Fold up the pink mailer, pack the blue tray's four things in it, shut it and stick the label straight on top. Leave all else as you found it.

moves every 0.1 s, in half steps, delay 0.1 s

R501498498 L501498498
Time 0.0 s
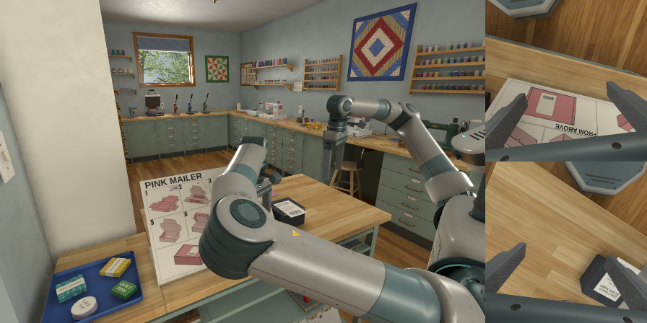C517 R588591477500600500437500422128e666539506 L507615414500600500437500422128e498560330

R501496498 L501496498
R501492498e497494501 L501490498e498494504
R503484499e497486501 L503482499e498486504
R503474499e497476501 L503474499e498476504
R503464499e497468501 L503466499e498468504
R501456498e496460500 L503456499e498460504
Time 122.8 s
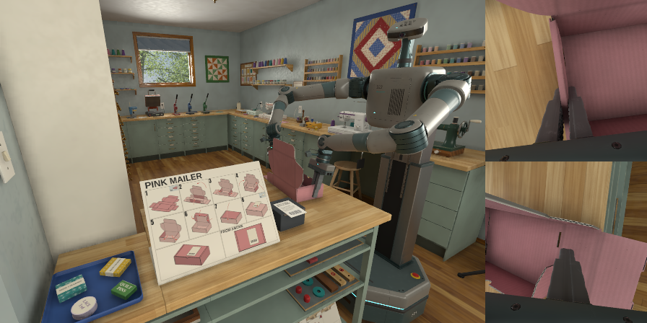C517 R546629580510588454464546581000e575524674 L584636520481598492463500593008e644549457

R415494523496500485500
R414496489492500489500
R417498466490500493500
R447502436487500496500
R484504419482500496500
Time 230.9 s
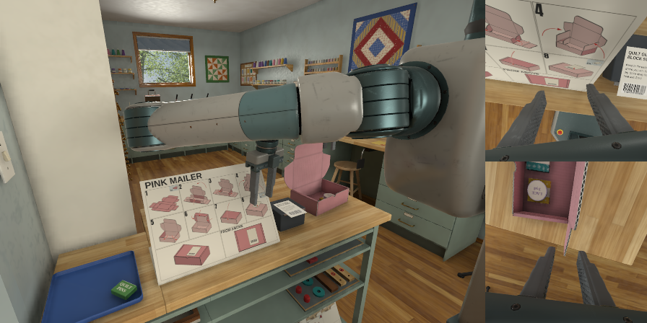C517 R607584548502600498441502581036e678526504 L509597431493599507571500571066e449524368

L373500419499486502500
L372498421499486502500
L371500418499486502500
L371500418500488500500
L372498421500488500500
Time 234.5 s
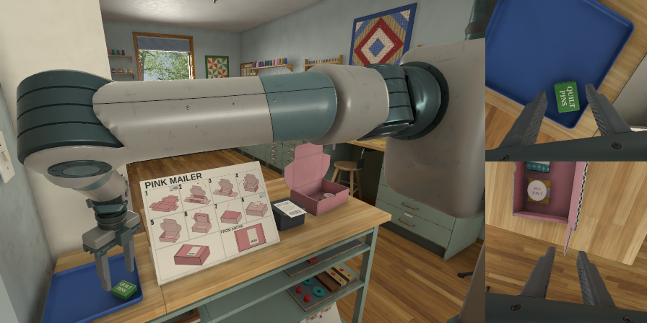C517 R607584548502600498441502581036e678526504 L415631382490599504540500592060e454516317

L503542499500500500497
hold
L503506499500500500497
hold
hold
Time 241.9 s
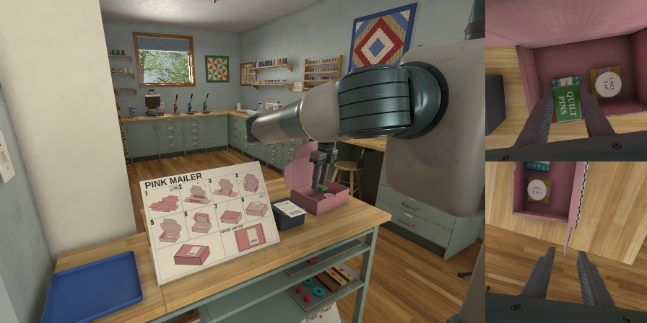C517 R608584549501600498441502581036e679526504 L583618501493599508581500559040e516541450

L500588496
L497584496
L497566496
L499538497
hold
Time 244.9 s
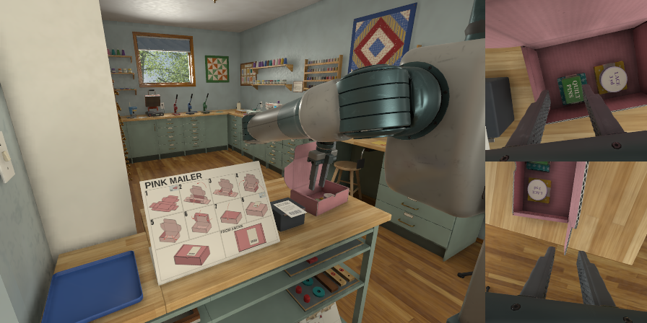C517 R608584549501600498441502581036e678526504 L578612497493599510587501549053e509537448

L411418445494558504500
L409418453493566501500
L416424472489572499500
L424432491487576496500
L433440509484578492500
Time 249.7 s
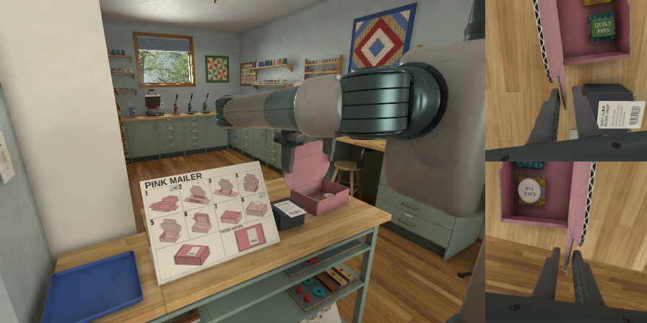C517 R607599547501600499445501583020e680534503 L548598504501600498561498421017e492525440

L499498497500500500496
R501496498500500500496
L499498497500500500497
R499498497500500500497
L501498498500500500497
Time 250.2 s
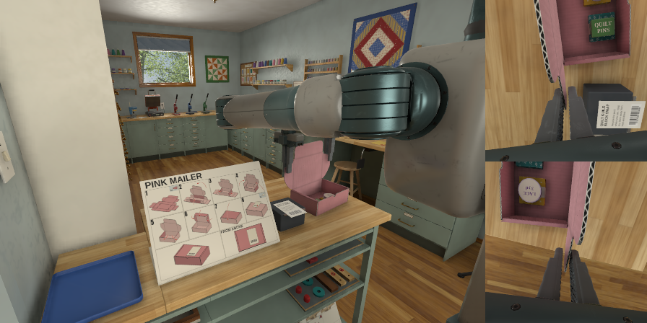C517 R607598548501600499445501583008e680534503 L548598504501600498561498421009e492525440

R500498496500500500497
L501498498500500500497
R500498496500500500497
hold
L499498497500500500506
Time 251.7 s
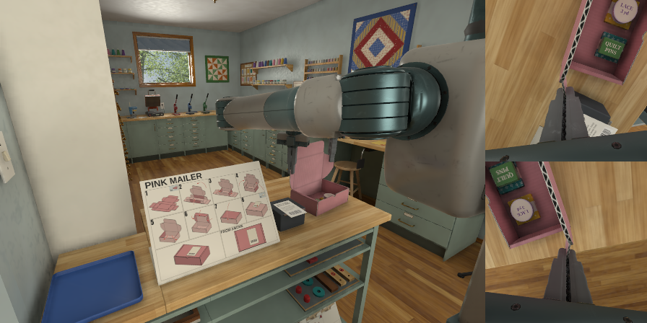C517 R610599541499600501500499600002e686537501 L554598500500600500595500469002e493526441

R486498455498612499500 L545498495500388500500
R481498457498612499500 L545498500500386500500
R476498459497612501500 L543498508500386500500
R469498463497612501500 L542498514501386498500
R467498468499610502500 L539498519501388498500
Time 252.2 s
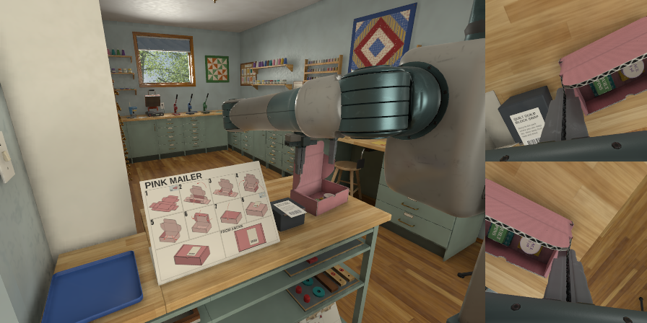C517 R606599534500600501570500571002e685541500 L562598501500600500589501546002e498528444

R464498473500606500500 L533498523500394500500
R463496480500596500500 L528498525500404500500
R468496484497580501500 L522498524500418500500
R474496489499560502500 L515498519500438500500
R482498491499536502500
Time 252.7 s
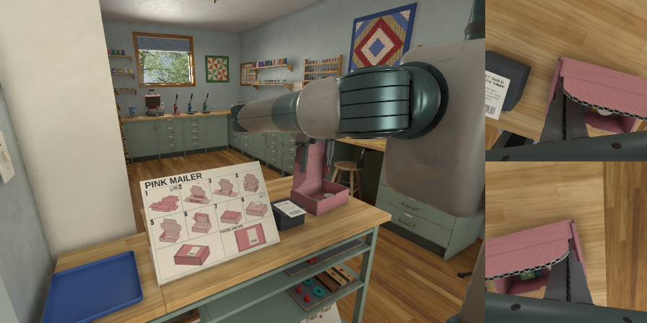C517 R601599531500600501599500515002e679544500 L567598506500600499543501590002e505530447

L506498505502482501500
L504498500
R500496496498490499500 L500498496500510500500
R510496498498460499500 L495498487500542500500
R521496503496430498500 L488496479499570497500
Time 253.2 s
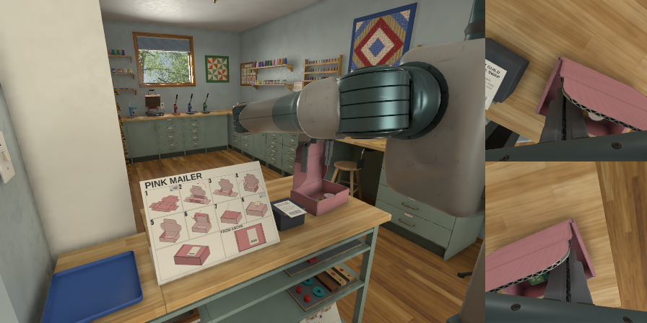C517 R600599530500600500599500514002e679544500 L567598506500600500542500591002e505530447

R527496509496410498500 L481496475499590497500
R526496511496414500500 L478496476499586497500
R517496506497440501500 L484498483498562499500
L491498491500534500500
R501498498500486500500
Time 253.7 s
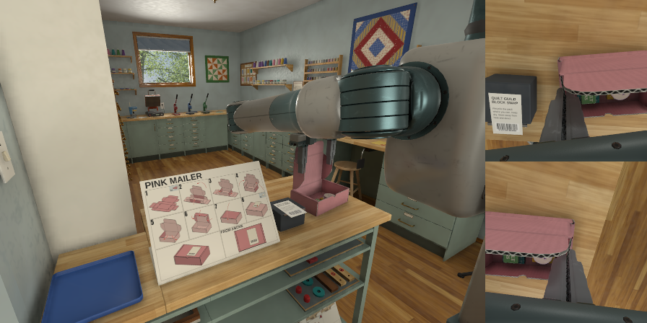C517 R605598532500600499582500557002e683541501 L564598502501600498579500562002e500529445

hold
L501498498
R497496496500498500514 L501498498500502500514
hold
hold
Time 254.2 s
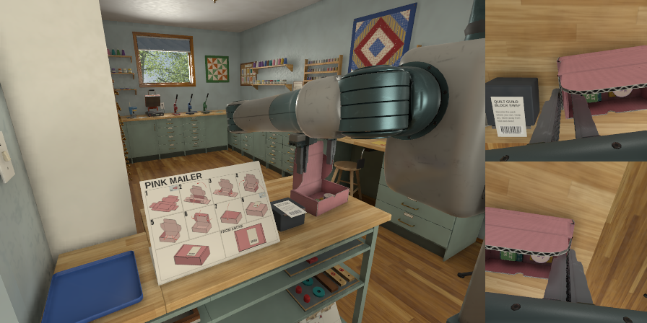C517 R605598532501600499581500559002e683541501 L564598502501600498580500560016e500529445

hold
hold
hold
L499496497
R503478499500490500500 L497478496500510500500
R505454503500480500500 L492452494501520498500
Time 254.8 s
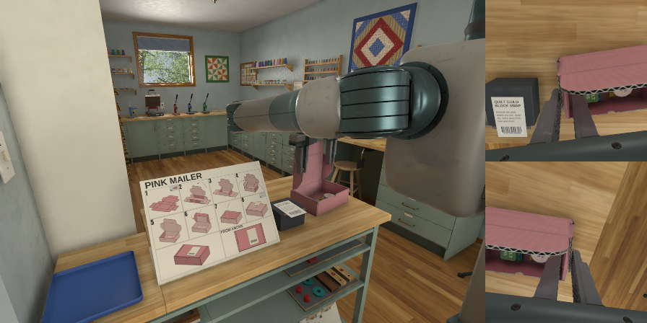C517 R605598533501600499580500560016e683541501 L563598502501600498581500559016e500529445

R507432504500472500500 L490432493501528498500
R508426506499474502500e503444513 L488426492501526498500
R516442526488500514500e520458505 L467442490512500486500
R525466553475532532500 L440468491522468469500
R523498567474540534500 L426500497523458467500
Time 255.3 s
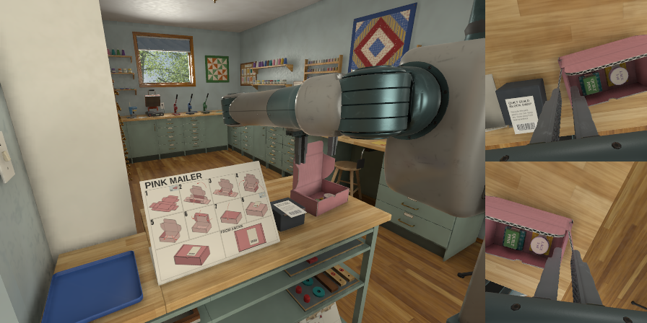C517 R608586537494600494575509565016e686533502 L559586501507600504584492553016e492524440

R509524563484530523500 L430526506516470477500
R494542544 L455542514508486488500
R487552522 L480550517
R481540502 L505540518
R478522485 L522524515
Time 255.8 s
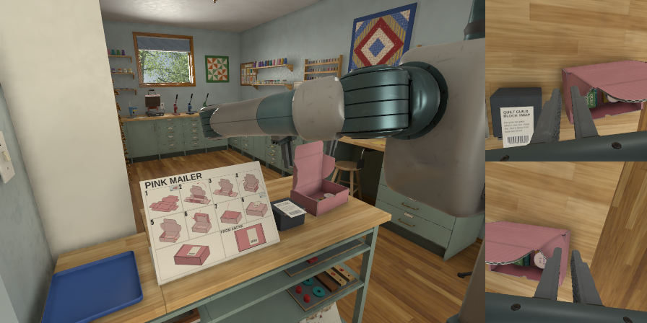C517 R607594545483598487582521554016e686537501 L550594503517598512575479562016e483531431

R478508476 L527508513
R481500475 L527500509
R485500481 L519498507
R488500488 L513498506
hold
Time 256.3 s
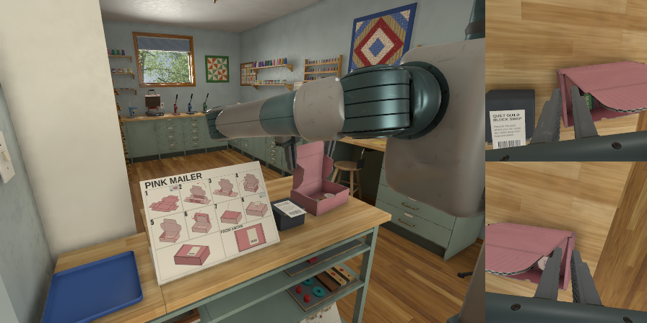C517 R604595542483598489582520554016e685538501 L554595506516598512575480562016e486532434

hold
L504500500
R495500493
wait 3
R502500483 L511500492501502498500
R509502473497502501500 L519502480
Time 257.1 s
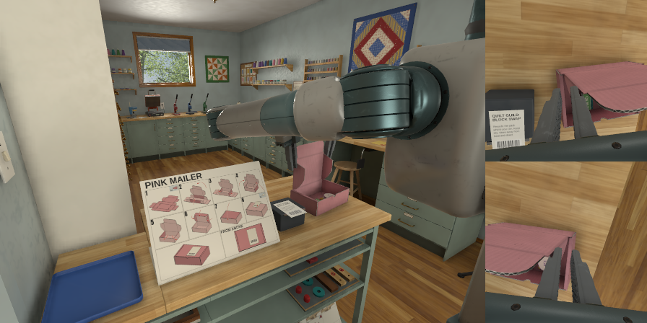C517 R604595542483598489582520554015e685538501 L555595506516598512575480563015e486532434

R518508460 L528508467
R525512450 L535512457501502498500
R530520443 L540522451
R532530440 L544530448
R532538440 L543538450e505522498
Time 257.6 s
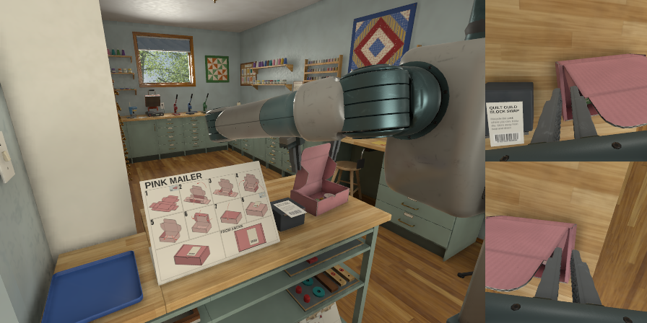C517 R609596535483598489583520553015e694541498 L559596499516598512576480562015e486534433

R528546443 L541546453e506530496
R526552448 L538552459e508532497
R522558451 L535558461
R519562458 L530562466
R515566461 L528564471
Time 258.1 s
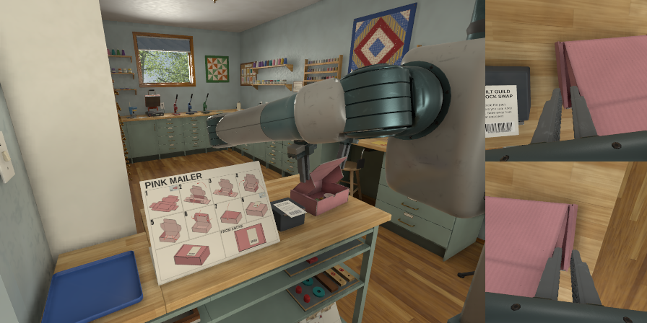C517 R616605526483598489583520553015e703546494 L566605490516598512576480562015e486540432

R511566468 L523564476
R507562472 L519560480
R501544480499498502500 L513542487
hold
L506508496
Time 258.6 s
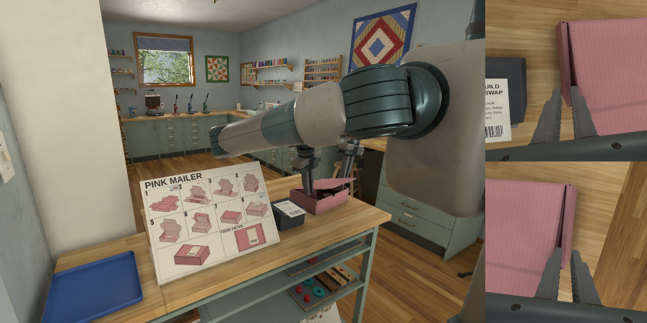C517 R619617522483598489583520553015e706550491 L569617486516598512576480562015e488547431

hold
hold
R496500494 L504498497
R504498500 L495496493
R514496507 L485494486
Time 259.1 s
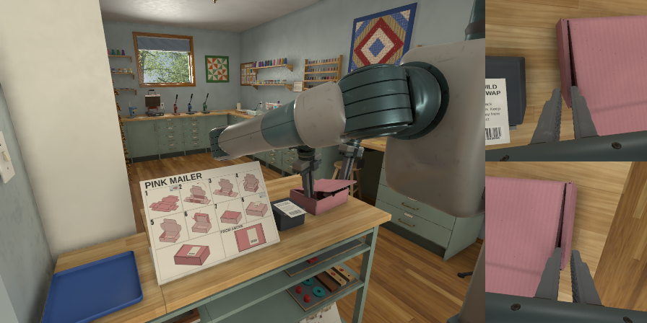C517 R619618522483598489582521553016e707551490 L569618485516598512576480562016e487547430

R527488518 L470486479
R534480526 L460480473
R529480523 L464482478
hold
hold
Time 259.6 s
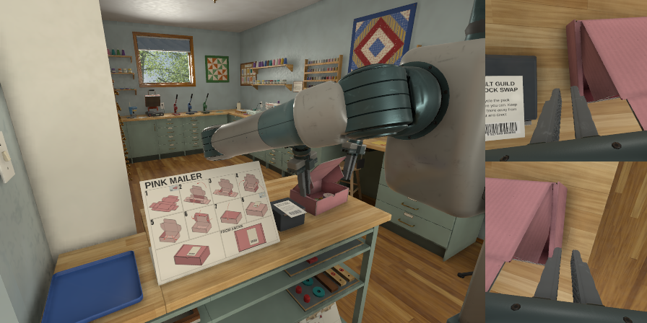C517 R624615526483598488582521553016e709549490 L564615482517598512576479562016e482545426

R502496501
hold
hold
hold
R492498516499498502500 L502492492503506499484
R483500539499496502500 L505484485507516499500
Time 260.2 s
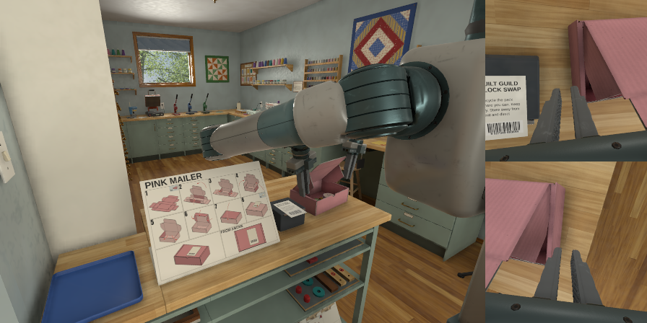C517 R624615526483598488582521553016e709548490 L563615482517598512576479562014e482545425

R468502569499494502500 L510472471515530496500
R453504591503494499500 L513460460521542495500
R435510600507496495500 L518448451526552493500e458478464
R420512599511498487500 L525436450529560490500e455474460
R405518585513498482500 L532424458534562490500e458470464
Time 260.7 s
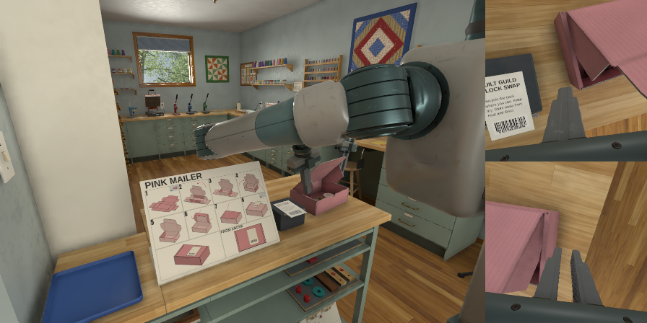C517 R616616542483598488580521556016e691548497 L566608476523595519588471538000e475542420

R395520564513498478500 L539412475537562489500e465468472
R389524521511498477500 L549400500539556488500e482462491
R389526481509500478500 L556392526539550488500
R393526450505500480500 L562386542539544488500
R400528431503500484500 L562390546537540487500
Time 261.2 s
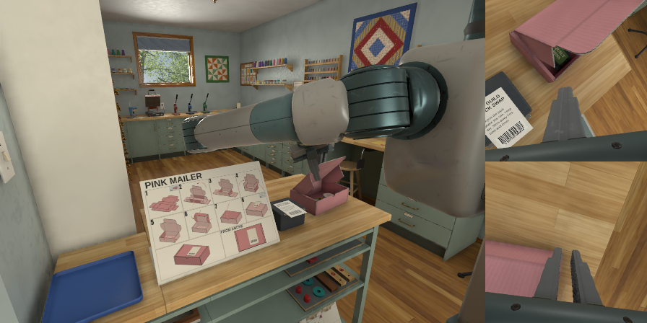C517 R595621549498600493582506558016e662547500 L575590474540586531592461492000e472535418

R408526424 L553404542532534489500
R416526421501500494500 L542424532525526490500
R430522430 L526452520516516495500e503484508
R444518441
R466510461 L505490503
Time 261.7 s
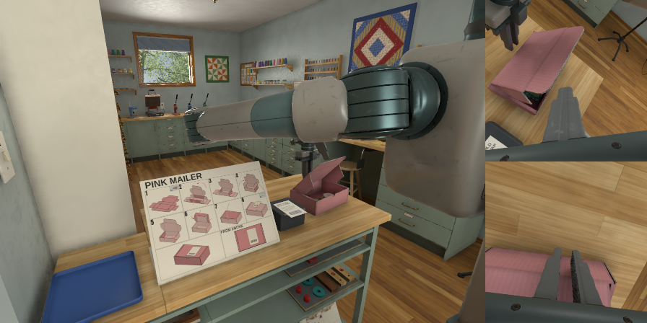C517 R578627534504600494582500558016e649551497 L583574482551577537585459467000e473530421

hold
hold
L503498499
hold
hold
hold
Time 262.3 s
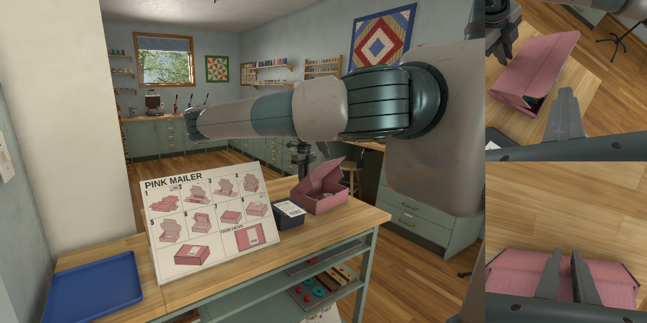C517 R574628531504600494582500558016e648551497 L584573482552577537585459466000e473530421

hold
R504498500 L504500497
hold
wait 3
R502498496500500500540 L507510508
R502498496500500500540 L511520519501500498500
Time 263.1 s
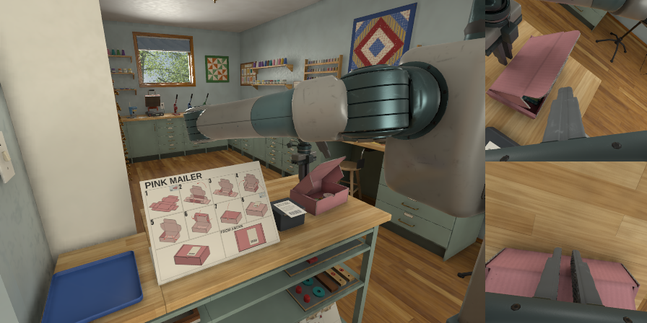C517 R575628531504600494582500558016e648551497 L584573482552577537585459466000e473530421

R501498498500500500540 L515532528
R501498498500500500540 L516536530
R504496493500500500540 L509534527
R505496489500500500540 L505530518
R508496488 L508534497
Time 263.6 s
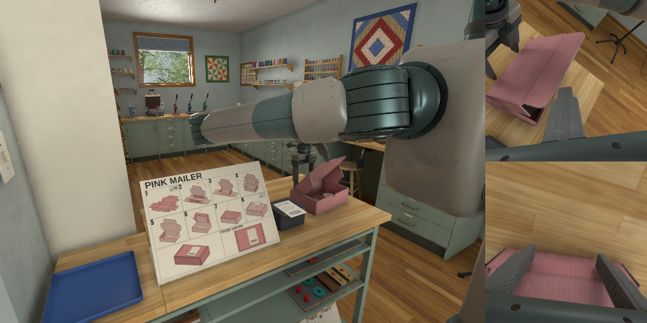C517 R575628531504600494582500558112e649552497 L586580488553576537584458466000e476535423

R508498488 L518542478
L523550467e509536495
L523558467
L520560474
L513562482
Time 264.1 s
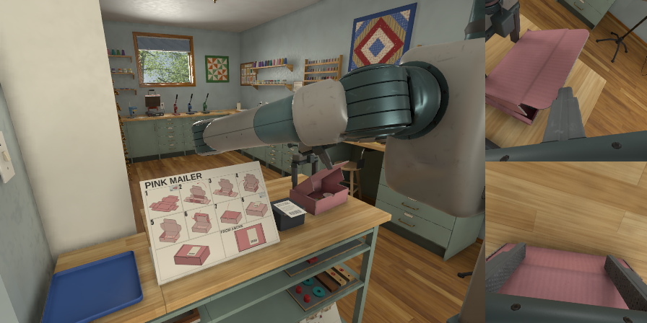C517 R575628529504600495582500558127e650552497 L589589484553576537584458466000e478543422

L506562492
L500564500
R505502494498498499500 L494564508
L488564514e504528491
R507502490 L484562523e504522493
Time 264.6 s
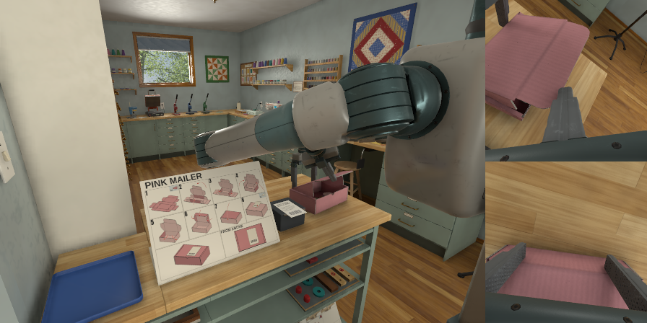C517 R575627530503600496582500557127e650552497 L592600480555576536583457465000e479551419

L482556527501494503500
L487546522493486496500
R504498493498498499500 L488538521484474492500
L490536520476464486500
L493534519471456481500
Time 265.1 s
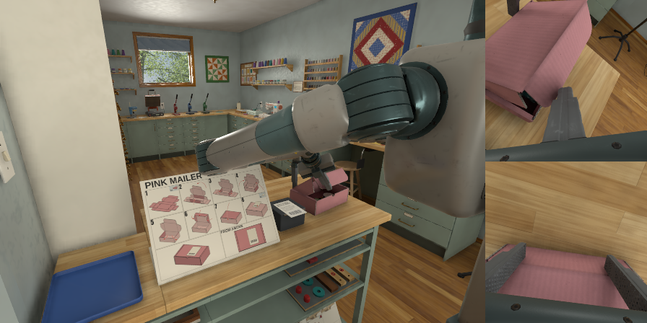C517 R575628530504600495582500557127e650552497 L589610485553576537585453474000e480556418

L497532516467450477500
L499528511465446476500e519546485
L503530508465446476500e520546486
L504532506465448476500
L500528509467450477500
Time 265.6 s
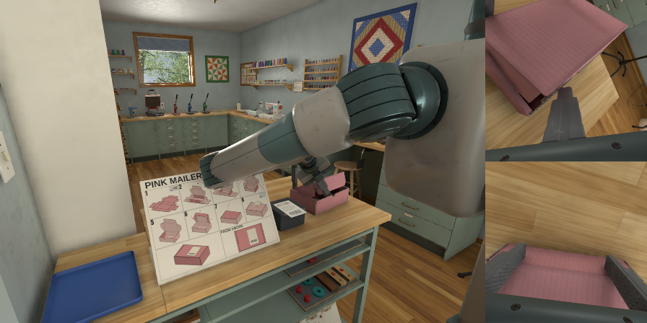C517 R576628530504600495582500557127e650552497 L589617488553576537577439516000e484566414

L499520511470454479500
L497516510478466485500
L499516506
hold
hold
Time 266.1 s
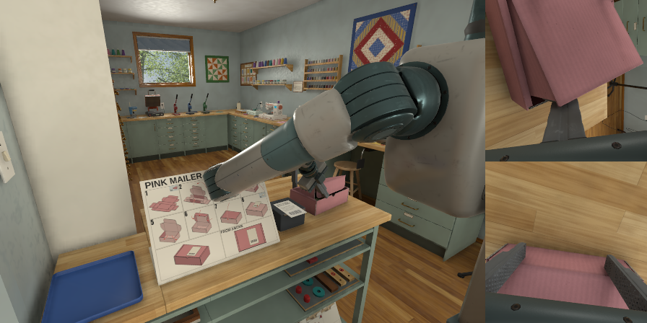C517 R576628529504600495582500557127e650552497 L589621489553576537562435544000e486572412

L500506500
hold
hold
R504480500498498499460
R506456505498498499460
R508426511498498499460
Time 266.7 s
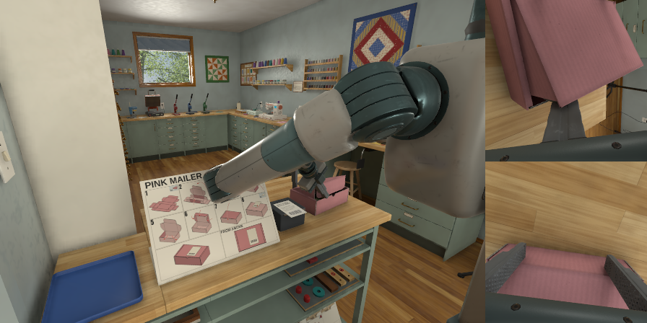C517 R576627530504600494582500558104e650551497 L589621489553576537562435544000e486572411

R513406509500498500461
R532404489502498501500
R556412463504498504500
R577424440506500505500
R587438427506500505500
